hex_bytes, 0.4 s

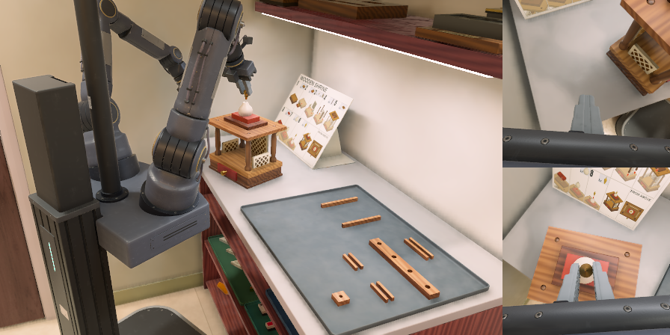R -14 397 1463, 28 86 43, 84 0 -54, 17. L -186 520 1667, 50 86 2, -4 4 -100, 0. Base. Camera 707, 0 42 91, 100 -1 0

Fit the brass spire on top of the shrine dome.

8107B38338198007F4FF6800800800800800800FFF800800800
